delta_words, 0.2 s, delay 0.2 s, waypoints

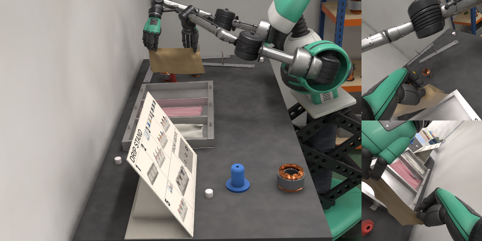R -169 629 1951, -17 98 1, -7 0 -100, 0, tips 15 40 124, 21 51 126, 3 49 125, -13 47 122, -28 48 109. L 17 647 1930, -1 100 0, -7 0 -100, 0, tips 16 -49 121, 19 -62 126, 3 -56 125, -13 -52 122, -28 -54 109. Base. Camera 845, -3 46 89, 100 7 0

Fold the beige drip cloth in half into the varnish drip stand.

R near 1 tipright 1t505534482i498480491m502491495r500500500l500501500 L up 1t504477487i500523491m502508496r500498500l500500500 B500500500
